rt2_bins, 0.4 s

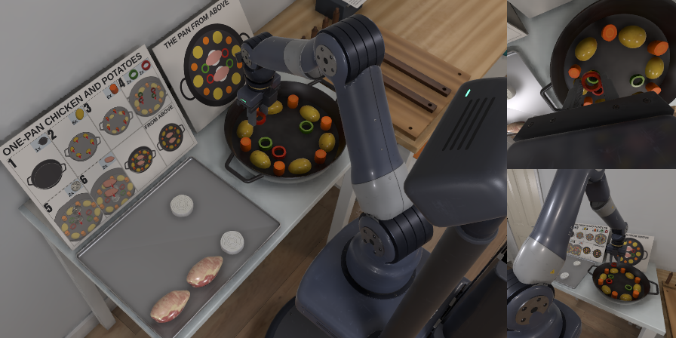R 519 -123 960, 0 1 -100, 1 -100 -1, 35. Base. Camera -67 578 2072, 36 -43 -83, -75 -66 1

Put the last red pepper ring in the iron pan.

0 110 61 114 127 128 194 179 128 128 128
